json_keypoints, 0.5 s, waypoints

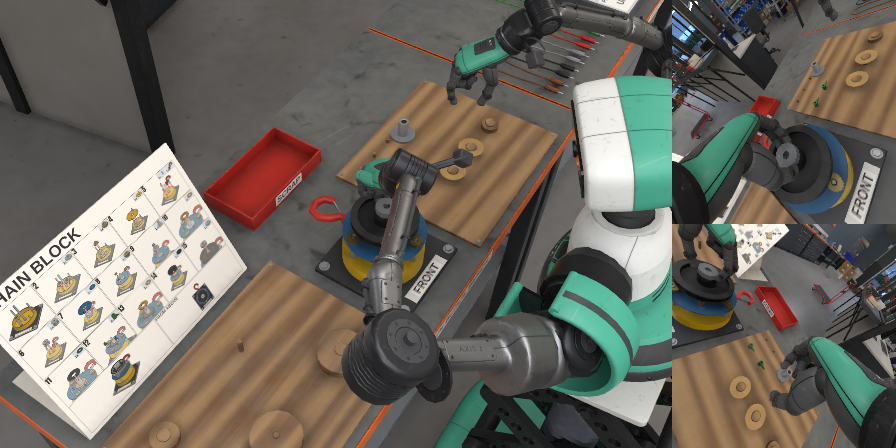R 422 -224 1089, 1 0 -100, 86 50 1, 23, tips 15 20 124, 16 73 126, 6 43 75, -10 40 66, -21 39 60. L 429 64 1043, -1 0 -100, -82 58 0, 33, tips 17 -23 124, 24 -69 125, 7 -71 125, -10 -42 56, -22 -41 51. Base. Camera 23 837 2048, 35 -53 -77, -83 -56 0
{"right": {"points": [421.1, -224.6, 1209.0, 403.9, -235.1, 1088.7, 441.1, -213.4, 1089.2], "thumb": [14.7, 20.2, 124.4], "index": [15.5, 73.1, 125.7], "middle": [6.2, 43.5, 74.8], "ring": [-9.5, 40.1, 65.7], "little": [-21.4, 39.0, 60.1]}, "left": {"points": [430.5, 64.2, 1163.4, 407.9, 78.8, 1043.5, 451.0, 48.5, 1043.2], "thumb": [16.7, -22.6, 124.4], "index": [24.1, -69.4, 125.2], "middle": [6.7, -71.0, 125.1], "ring": [-9.8, -42.2, 56.4], "little": [-21.8, -41.4, 50.8]}, "base": [0.0, 0.0, 0.000]}

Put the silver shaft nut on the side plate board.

{"right": {"points": [421.4, -223.7, 1208.9, 404.3, -234.2, 1088.7, 441.3, -212.7, 1089.2], "thumb": [15.1, 20.4, 124.9], "index": [15.5, 73.2, 125.7], "middle": [6.2, 43.5, 74.9], "ring": [-9.6, 40.3, 66.4], "little": [-21.3, 39.1, 60.2]}, "left": {"points": [432.2, 65.9, 1167.4, 416.0, 56.7, 1047.4, 449.6, 73.5, 1047.4], "thumb": [14.5, -37.1, 120.5], "index": [22.6, -59.5, 123.2], "middle": [6.3, -62.0, 122.2], "ring": [-9.8, -42.8, 55.6], "little": [-21.1, -40.5, 51.6]}, "base": [0.0, 0.1, 0.000]}
